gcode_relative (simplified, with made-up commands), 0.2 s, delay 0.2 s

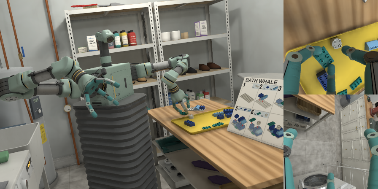R 339 -433 306, 78 1 -62, 29 -90 34, 142, tips 0 -82 147, 71 41 147, -71 41 147. L 393 237 72, 19 38 -91, 41 81 42, 47, tips 0 34 147, 26 -14 148, -27 -14 148. Base. Camera 943 -1197 501, -50 85 -19, 87 48 -13

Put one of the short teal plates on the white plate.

T1 G91 G1 X-0.1 Y0.4 Z0.2
T2 G91 G1 X3.5 Y44.5 Z-0.2 A0.0 B-0.3 C-10.7 S32.3
